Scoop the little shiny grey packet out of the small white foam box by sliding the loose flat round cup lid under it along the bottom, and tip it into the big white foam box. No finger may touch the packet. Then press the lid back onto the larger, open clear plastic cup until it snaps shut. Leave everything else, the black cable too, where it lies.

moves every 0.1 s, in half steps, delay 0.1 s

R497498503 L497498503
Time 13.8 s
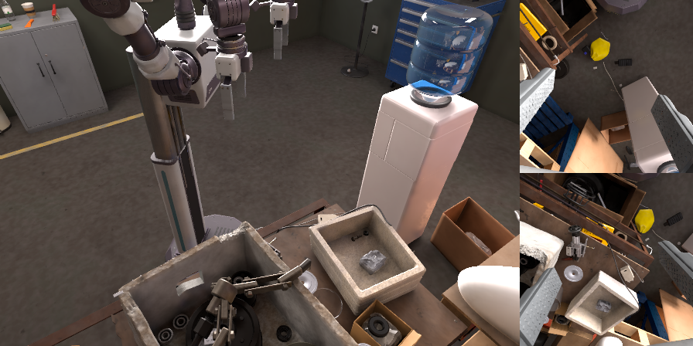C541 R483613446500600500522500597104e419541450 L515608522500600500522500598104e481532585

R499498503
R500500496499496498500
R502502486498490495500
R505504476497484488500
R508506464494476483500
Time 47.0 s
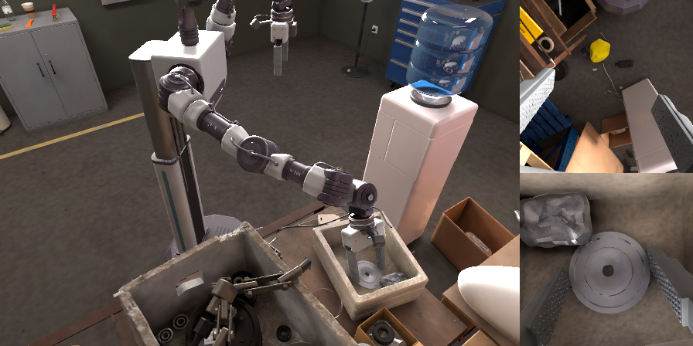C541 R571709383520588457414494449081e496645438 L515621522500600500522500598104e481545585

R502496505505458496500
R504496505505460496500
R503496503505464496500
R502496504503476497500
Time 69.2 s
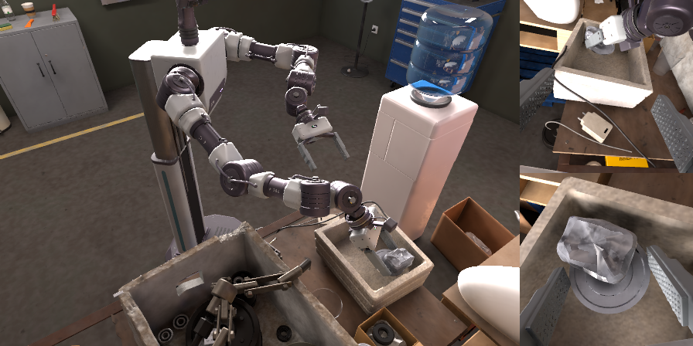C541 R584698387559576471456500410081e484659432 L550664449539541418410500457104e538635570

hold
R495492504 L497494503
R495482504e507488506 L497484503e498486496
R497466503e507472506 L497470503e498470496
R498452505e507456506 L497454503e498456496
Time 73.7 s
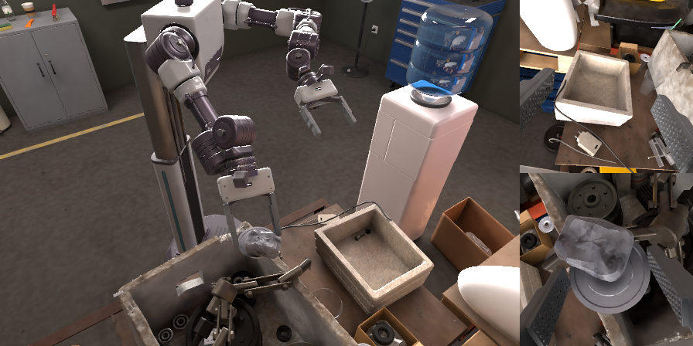C541 R494647364518574435404500473081e476655445 L550633449539541418410500457104e538604570

R381502451501526502500
R385504453501524502500
R393510458504522500500
R407520463509518500500
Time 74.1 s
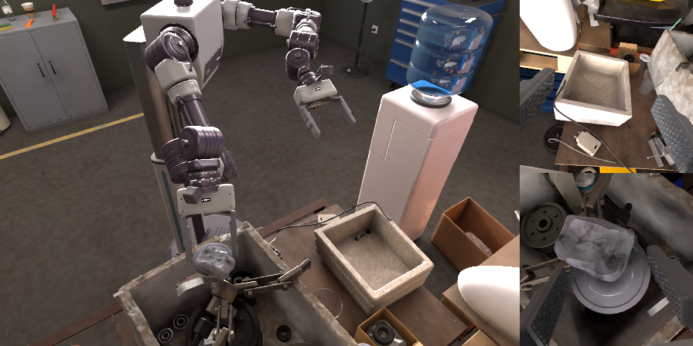C541 R471648354507575434401500489081e465655437 L550633448539541418410500457104e538604570

R422532469516514502500
R442544478522508501500
R458554486529504500500
R474558492535502500500
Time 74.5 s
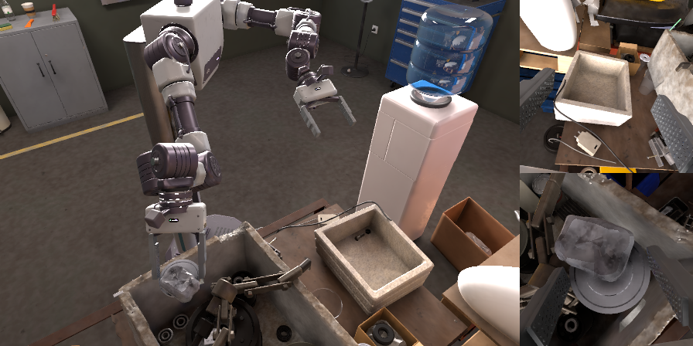C541 R456654347501581441400500499081e455653431 L550633449539541418410500457104e538604570

R486556498538502502500
R493552503540500502500
R498546505540500502500
R500538504541500499500
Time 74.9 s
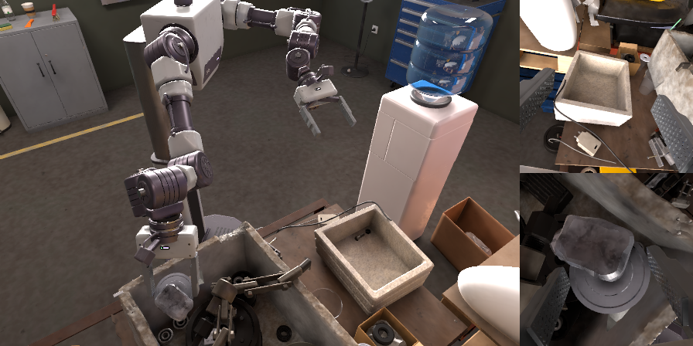C541 R453666345499593463400499500081e450648426 L550633448539541418410500457104e538604570

R499528503539500500500
R497520503537500499500
R498512505530500499500
R498508505523500498500
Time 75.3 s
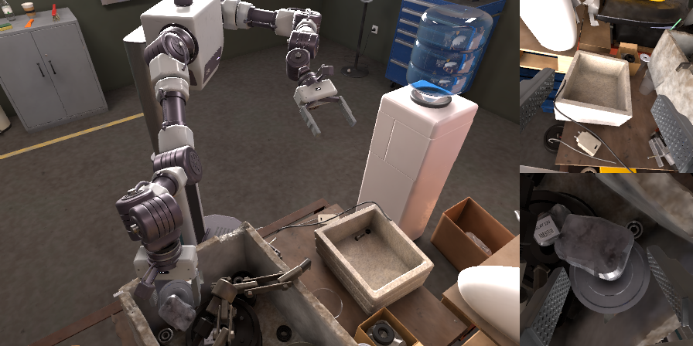C541 R453673345499599490400499500081e445637418 L550633448539541418410500457104e538604570

R498504505515500500500
R498500505511500500500
R499498507
hold
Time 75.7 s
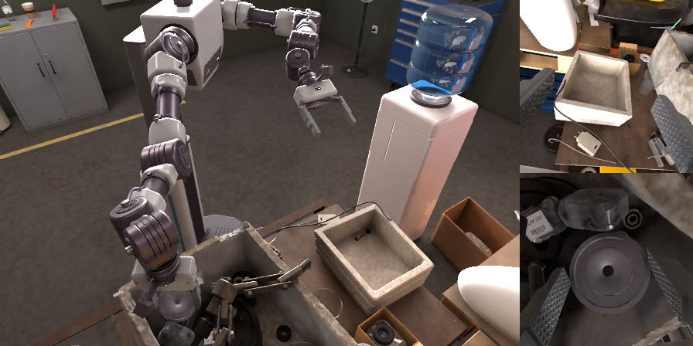C541 R453675345500600503400500500081e441628413 L550633449539541418410500457104e538604570

hold
hold
hold
hold
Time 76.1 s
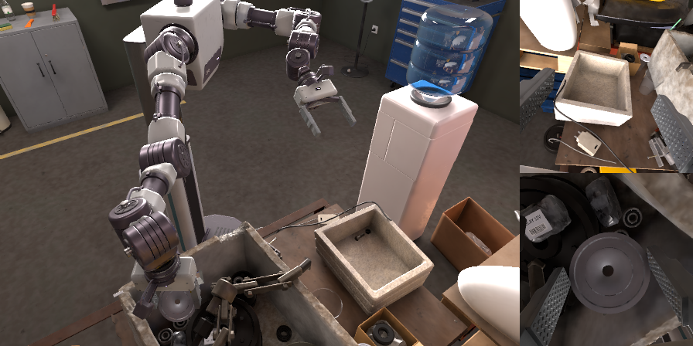C541 R453675345500600503400500500081e441628414 L550633449539541418410500457104e538604570

R501498506
hold
hold
hold
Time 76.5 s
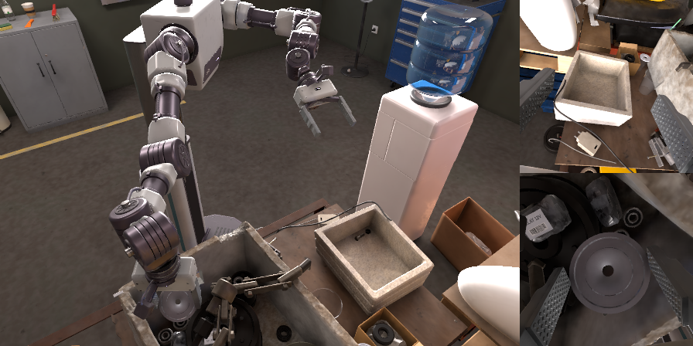C541 R453675345500600503400500500081e441629414 L550633449539541418410500457104e538604570

R498492505496500500500
R498488505489500500500
R500482504480500500500
R499478503473500499500e522554529
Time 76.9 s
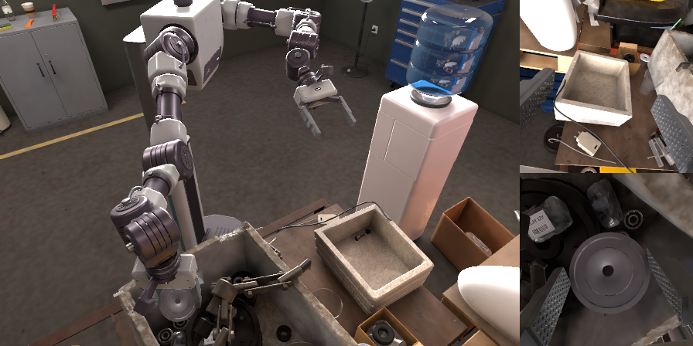C541 R453674345500600499400500500081e442631415 L550633448539541418410500457104e538604570

R499472503467500500500e524564538
R499466503462500499500
R500462504459500501500
R502458504456500500500
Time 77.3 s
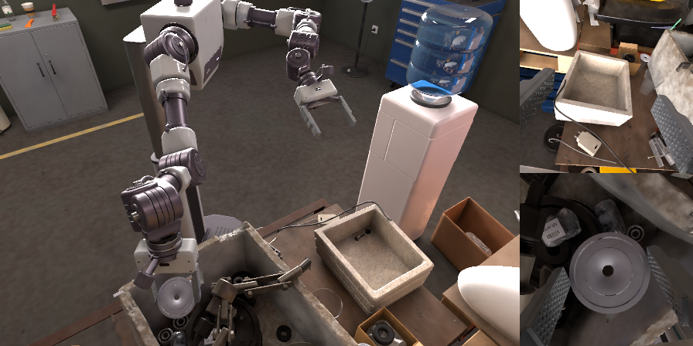C541 R453669345500597476400500500081e447643421 L550633449539541418410500457104e538604570

R505452506456500500500
R510446508458498499500
R522440514461498500500
R535438519462500499500
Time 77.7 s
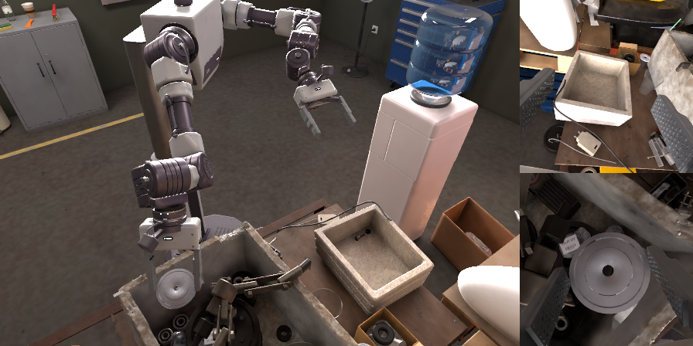C541 R456658346500585447400500500081e452654430 L550633449539541418410500457104e538604570

R557446529465500500500
R577456540469500499500
R600472551476500500500
R617482559479500498500
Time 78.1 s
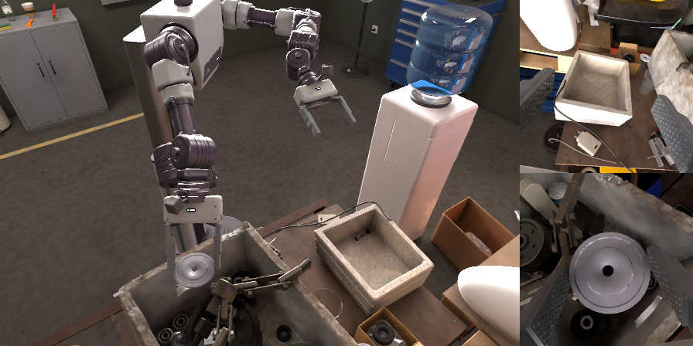C541 R467650352499573432400500500081e453658435 L550633449539541418410500457104e538604570

R630490564484500498500
R632494563487502499500
R635496560491506500500
R635500555496508500500
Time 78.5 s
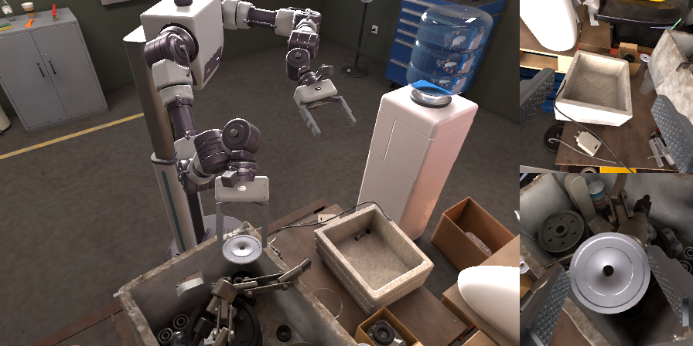C541 R492648363498565424400499502081e452661437 L550633449539541418410500457104e538604570

R638504552499510498500
R639506549499512498500
R633508545500514500500
R624514541502514499500
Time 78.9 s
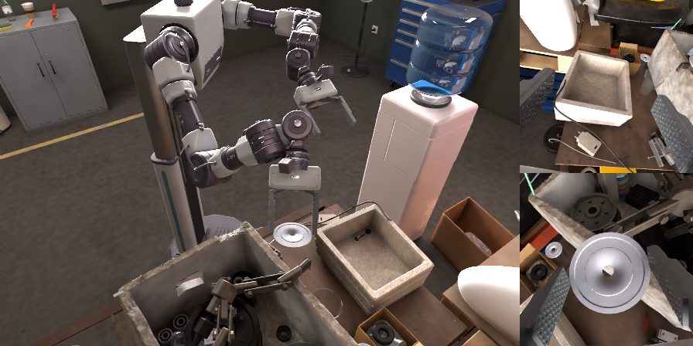C541 R522650373492564423401499510081e467648433 L550633448539541418410500457104e538604570

R606532526505516498500
R585552512507518497500
R556576492510522498500
R533592481512522497500
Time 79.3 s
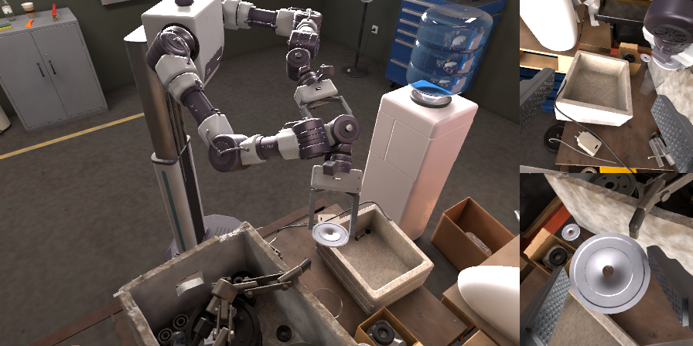C541 R540659376483567428403499522081e481636434 L550633449539541418410500457104e538604570

R511600475513518494500
R501600478513514494500
R491586484511508495500
R490570492509504496500
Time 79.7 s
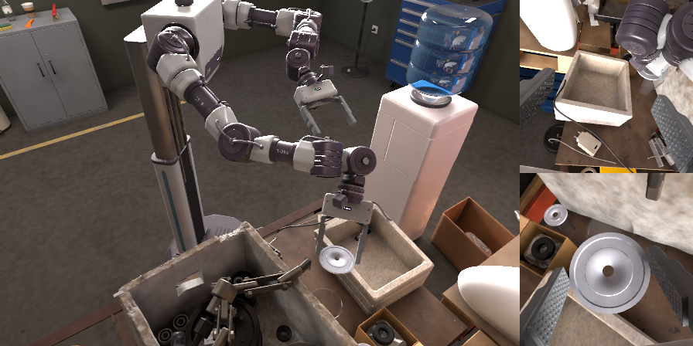C541 R543676372478572435405499531081e485632435 L550633448539541418410500457104e538604570

R488548497507502497500
R489532500505502498500
hold
R494504505502500499500
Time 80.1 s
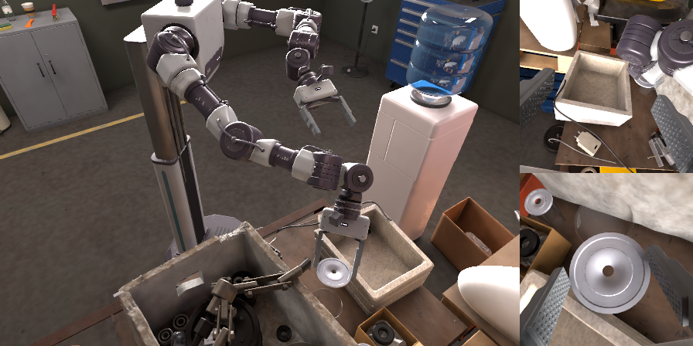C541 R542686370479576438405500533081e486632435 L550633449539541418410500457104e538604570

hold
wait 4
R493496503
hold
hold
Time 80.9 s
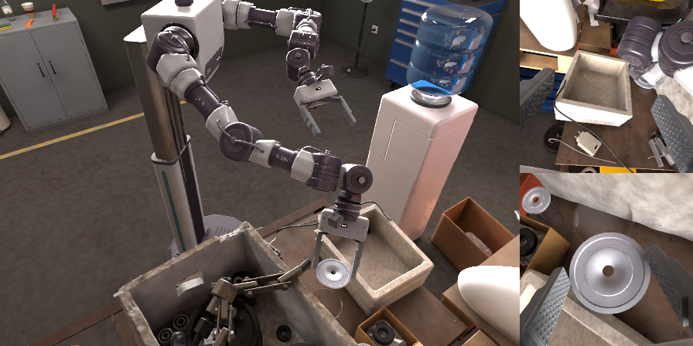C541 R541686370479576438405500532081e485632435 L550633449539541418410500457104e538604570

hold
R492498497
R488500488
R481502472
R477504460
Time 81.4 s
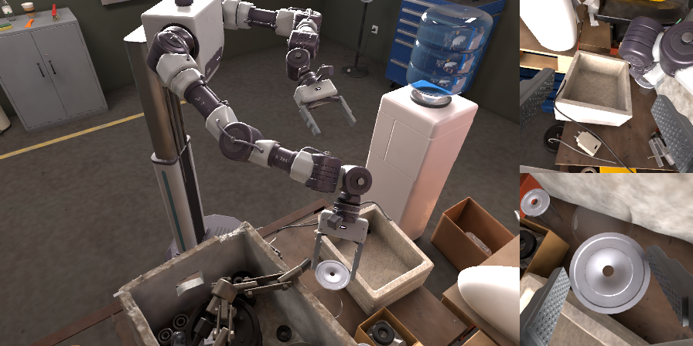C541 R541686369478576439405500533081e485632435 L550633449539541418410500457104e538604570

R474506452
R474506452
R477506458
R481504467
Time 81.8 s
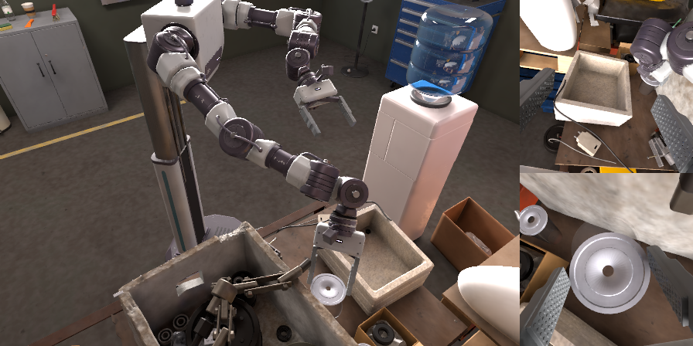C541 R537688359478576439406499533081e486628433 L550633448539541418410500457104e538604570

R486506480
R490506492e524488520
R491504500e519498518
R492504506e514504516
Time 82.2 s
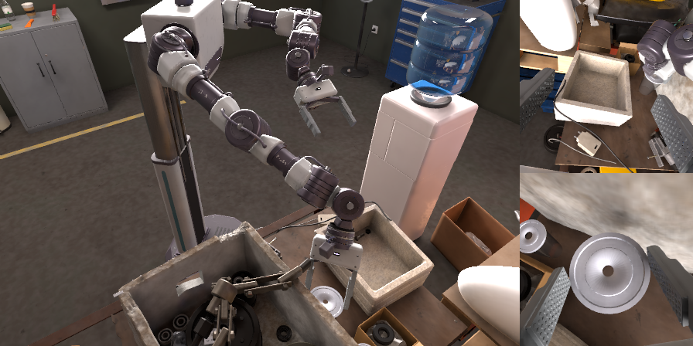C541 R535690353478576439405500533081e490623435 L550633449539541418410500457104e538604570

R493506508e515504519
R491510509e515508518
R491510509e505514511
R491510509e495520502
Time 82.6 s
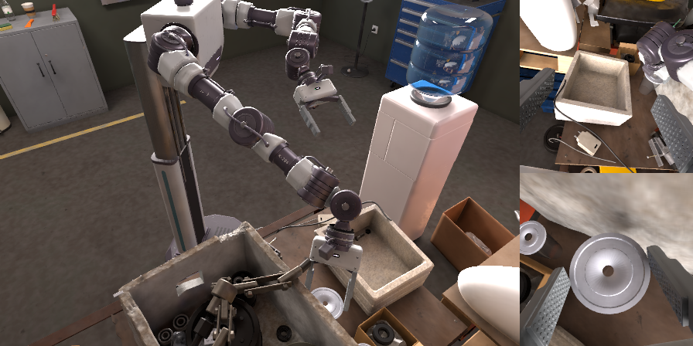C541 R535691353479576438405500533081e492624438 L549633449539541418410500457104e538604570

Re491518500
hold
hold
hold
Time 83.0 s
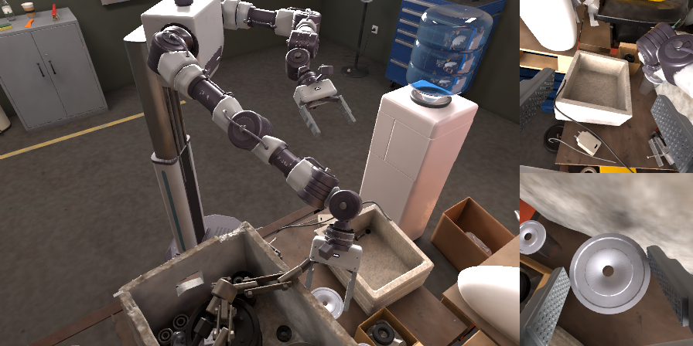C541 R535691353479575438405500533081e491626438 L549633449539541418410500457104e538604570

R493506508502500499510
R493502508
hold
R493492508
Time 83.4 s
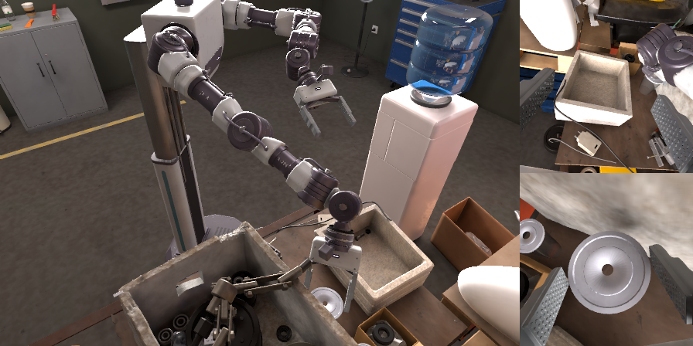C541 R535692353479576438405500533091e490628437 L550633448539541418410500457104e538604570

R493488514
R496484520
R500480529
R506476537
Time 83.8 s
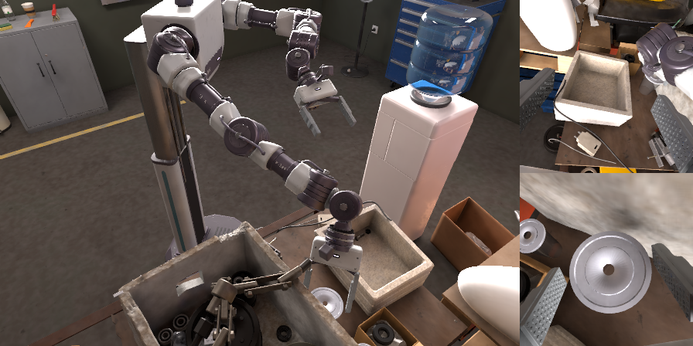C541 R535691353479576439405500533091e488630436 L550633449539541418410500457104e538604570

R515472552
R523468564
R530458576
R535448578
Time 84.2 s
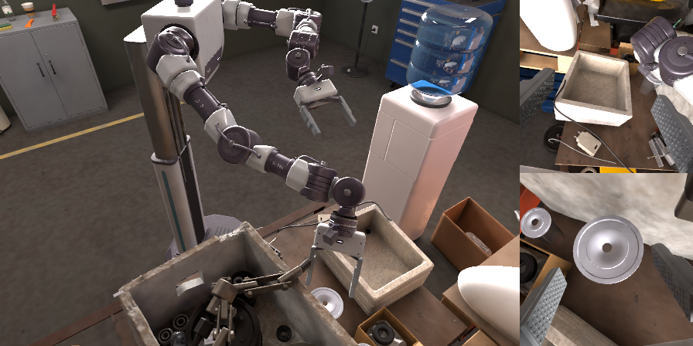C541 R538687361479576439405500532091e484635436 L550633448539541418410500457104e538604570

R541434576
R542424569
R539420557
R534426546
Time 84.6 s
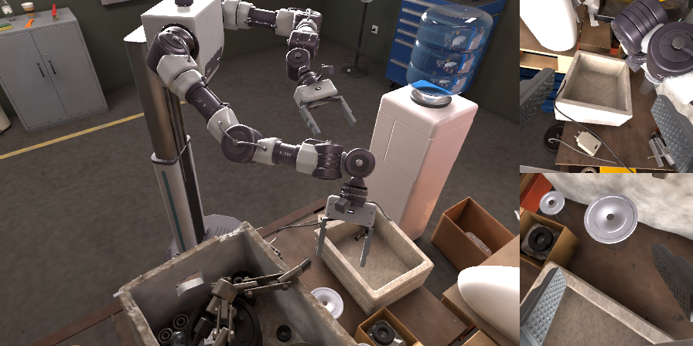C541 R546675375479576438405500532091e487635438 L550633449539541418410500457104e538604570

R524442533
R514460522
R506478513
hold
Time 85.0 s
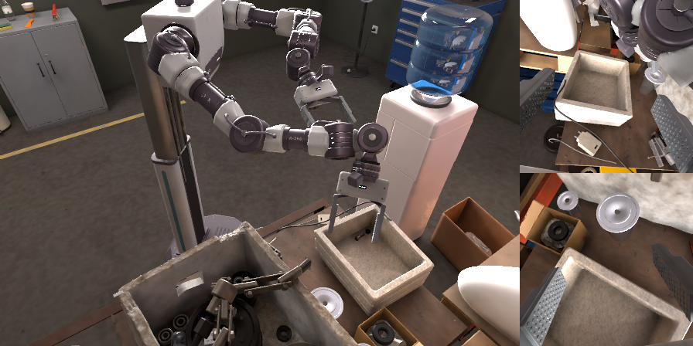C541 R552664381479576439405500533091e492629440 L550633449539541418410500457104e538604570

hold
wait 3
R498498505
hold
R497498503
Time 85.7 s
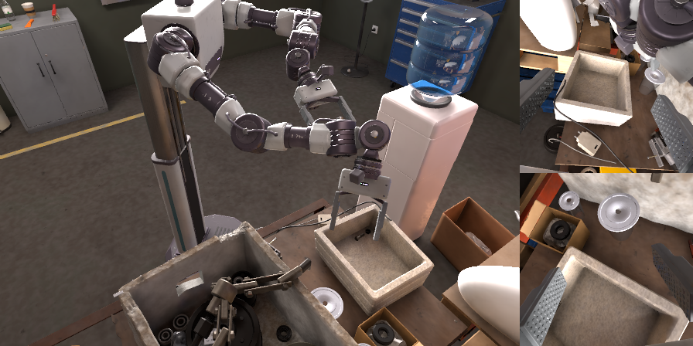C541 R552663382479576439405500533091e492629440 L550633449539541418410500457104e538604570

hold
hold
hold
hold
